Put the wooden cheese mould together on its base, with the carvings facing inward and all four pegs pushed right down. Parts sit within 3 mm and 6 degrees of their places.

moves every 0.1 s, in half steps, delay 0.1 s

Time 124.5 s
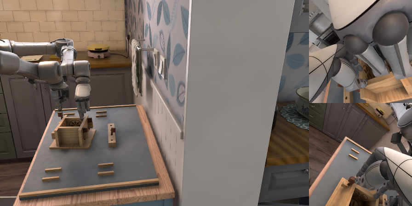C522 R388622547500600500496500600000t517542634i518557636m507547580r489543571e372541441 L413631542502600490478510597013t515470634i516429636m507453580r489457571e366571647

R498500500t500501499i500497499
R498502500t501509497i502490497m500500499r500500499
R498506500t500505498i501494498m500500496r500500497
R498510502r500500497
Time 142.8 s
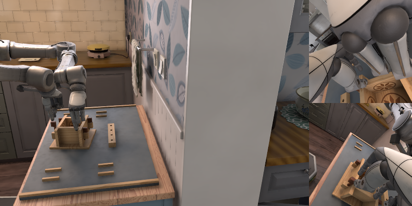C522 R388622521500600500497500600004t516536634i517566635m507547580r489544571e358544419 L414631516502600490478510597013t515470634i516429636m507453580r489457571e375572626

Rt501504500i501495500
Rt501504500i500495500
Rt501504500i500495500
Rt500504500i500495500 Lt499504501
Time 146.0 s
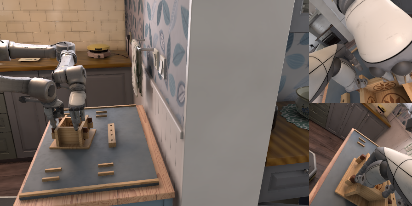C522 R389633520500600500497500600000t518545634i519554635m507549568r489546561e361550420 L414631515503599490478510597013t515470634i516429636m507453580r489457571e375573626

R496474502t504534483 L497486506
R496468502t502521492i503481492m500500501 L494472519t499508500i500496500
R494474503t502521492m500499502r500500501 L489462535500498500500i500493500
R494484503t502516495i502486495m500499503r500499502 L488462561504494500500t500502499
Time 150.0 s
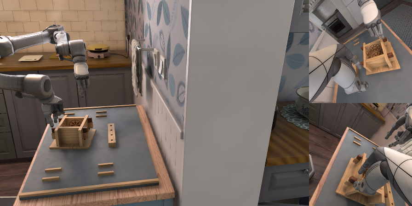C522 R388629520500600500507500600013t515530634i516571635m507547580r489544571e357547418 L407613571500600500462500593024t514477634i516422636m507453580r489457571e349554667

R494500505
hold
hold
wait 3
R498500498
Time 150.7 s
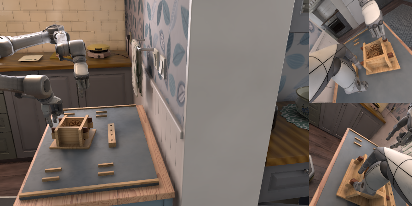C522 R387629521500600500507500600014t515530634i516572635m507547580r489544571e358548418 L407613571500600500462500593024t514477634i516422636m507453580r489457571e349554668

hold
R498498498
hold
hold
R498506500500498500500
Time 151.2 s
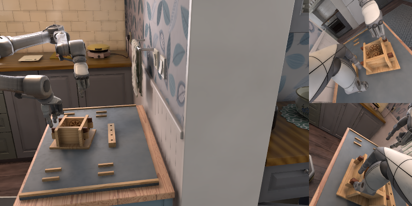C522 R387629520500600500507500600014t515530634i516572635m507547580r489544571e358548418 L407613571500600500462500593024t514477634i516422636m507453580r489457571e349554667

R498514500t500501500i500498500
R498522500t500504501i500495500
R498526498i500495500
R496526498t501504500i501494500
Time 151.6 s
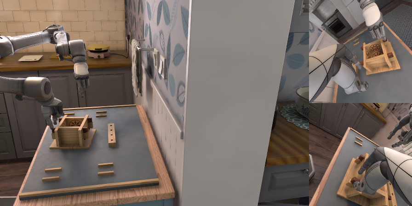C522 R387632520500600500506500600012t515531634i516570636m507547580r489544571e359549419 L407613571500600500462500593024t514477634i516422636m507453580r489457571e349554667

R496520500t501506500i501494500
Ri501494500
R498504500t501505500i500494500
R498500500t501506498i501494498
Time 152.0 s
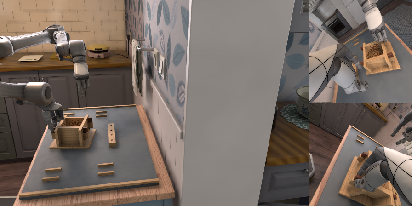C522 R387636520500600500506500600002t516537635i517563636m507547580r489544571e359553419 L407613571500600500462500593024t514477634i516422636m507453580r489457571e349554667

Rt502518494i503483493m500500498r500500498
Rt503529487i505473486m500500496r500500497
Rt504532485i506469484r500500497
Rt504532486m500500497r500500497
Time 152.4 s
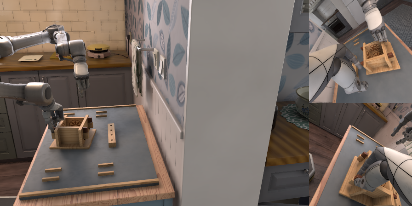C522 R387636520500600500506500600000t517539634i518561635m507547578r489544569e359553419 L407613571500600500462500593024t514477634i516422636m507453580r489457571e349554667

Rt504531486m500500497r500500497
R498498500500498500500t503531486i506469484m500500497r500500497
R498498500500494500500t503531486m500500497r500501497
R498498500500492500500t503531486m500500497r500501497
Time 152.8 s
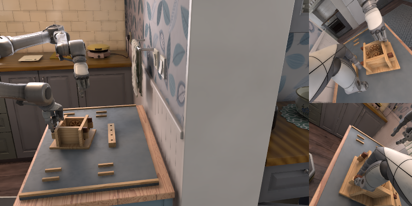C522 R387636520500600500505500600000t517539634i517561635m507547574r489544565e359553419 L406613571500600500462500593024t514477634i516422636m507453580r489457571e349554667

R496498500500490500500t503531486m500500497r500501497
R496498500500490500500t503531486m500500497e507492509
R496498500500490500500t503531486m500501497r500501498e507490509
R498498498500492498500t503531486
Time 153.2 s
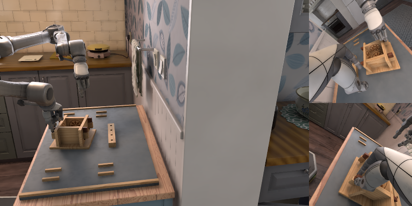C522 R387636520500600500499500600000t517539634i518561635m507548570r489545562e360551420 L407613571500600500462500593024t514477634i516422636m507453580r489457571e349554667

R498498498500494500500t503531486r500501499
R498498500500496500500t503531486
Rt503531486
R498500500t503531486
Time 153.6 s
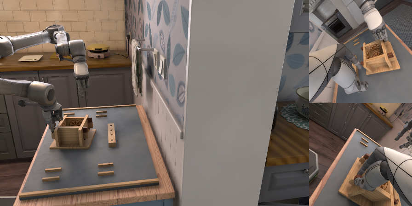C522 R387636520500600501494499600000t517539634i518561635m507549568r489546560e361550420 L406613571500600500462500593024t514477634i516422636m507453580r489457571e349554667

Rt503531486
Rt503531486
Rt503531486
Rt502524490i504476489
Rt500508497i501492497
Rt500499500i499500500
Ri500501500
hold
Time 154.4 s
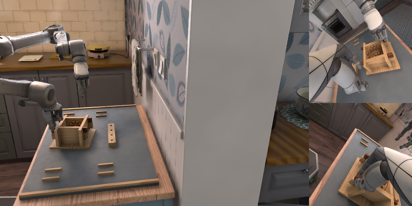C522 R387636520500600500494500600002t516537634i517562636m507549568r489546560e361550420 L406613571500600500462500593024t514477634i516422636m507453580r489457571e349554667

Rt500500499i500501500
Rt500498500i500502500
Rt499494500i499507499m500499503r500499503
Rm500498505r500499506
Ri499504500m500499508r500499506
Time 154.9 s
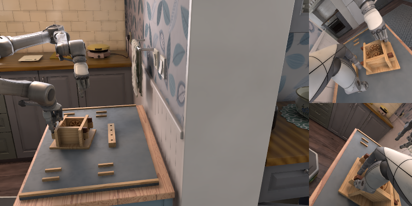C522 R387636520500600500494500600009t516533634i517567635m507548570r489546562e361551420 L407613571500600500462500593024t514477634i516422636m507453580r489457571e349554667

Rt500499500r500499506
R498496500m500500505r500498505
R498494500
R498484500t500501500m500500502
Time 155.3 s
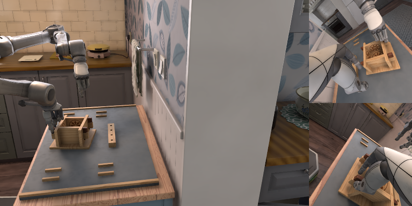C522 R387636520500600500494500600011t515531634i517570635m507547578r489544570e361550420 L407613571500600500462500593024t514477634i516422636m507453580r489457571e349554667

R496476500m500501502r500500501
R496470500
R498468500
R498474500
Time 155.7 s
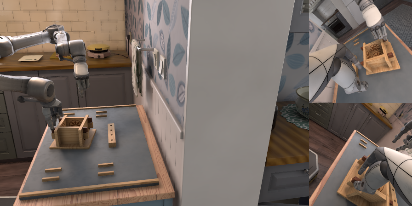C522 R387631520500600500494500600011t515532634i517570635m507547580r489543571e360548420 L406613571500600500462500593024t514477634i516422636m507453580r489457571e349554667

R498486500
hold
R498498500
hold
hold
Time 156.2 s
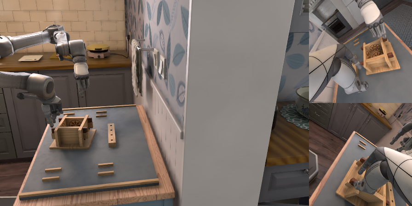C522 R387629520500600500494500600011t515532634i517570635m507547580r489543571e359547420 L407613571500600500462500593024t514477634i516422636m507453580r489457571e349554667

R503494492500502500500t499496500i499504500
R512486481500506500500t499493500i500507500
R529476461500514500500t499492500i500508500
R543468444500520500500
R554460429498526500500e461478468
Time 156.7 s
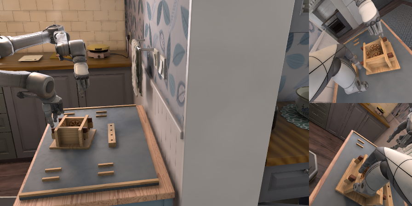C522 R390626516500600500499500600020t514525634i517576635m507548580r489543571e356546417 L407613571500600500462500593024t514477634i516422636m507453580r489457571e349554667

R559454420498530500500e459476470 L498498498
R559454422500528500500e464480475
R554458429500526500500
R543466444498520498500
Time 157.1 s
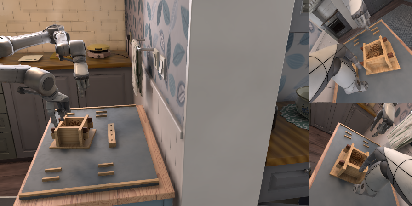C522 R402618500500600500518500598024t514523634i516578635m507548580r489543571e347541410 L406613571500600500462500593024t514477634i516422636m507453580r489457571e349554667

R530476461498514498500
R516486478500508500500
R505492491500504500500
R500496498
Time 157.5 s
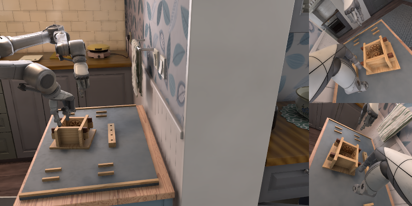C522 R410613491500600501529499596024t514523634i516578635m507548580r489543571e344540408 L407613571500600500462500593024t514477634i516422636m507453580r489457571e349554667

R498498500
hold
hold
hold
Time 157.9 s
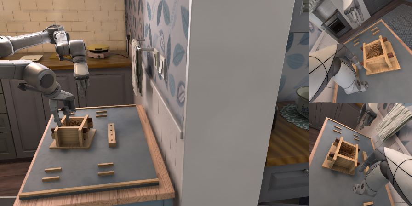C522 R410612491500600500530500595024t514523634i516578635m507548580r489543571e343540407 L407613571500600500462500593024t514477634i516422636m507453580r489457571e349554667

hold
hold
hold
hold
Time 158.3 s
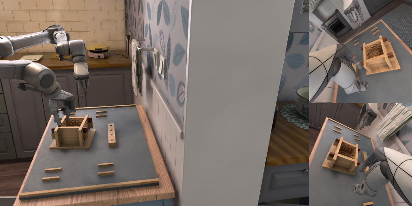C522 R410613491500600500530500595024t514523634i516578635m507548580r489543571e343540407 L407613571500600500462500593024t514477634i516422636m507453580r489457571e349554667

done
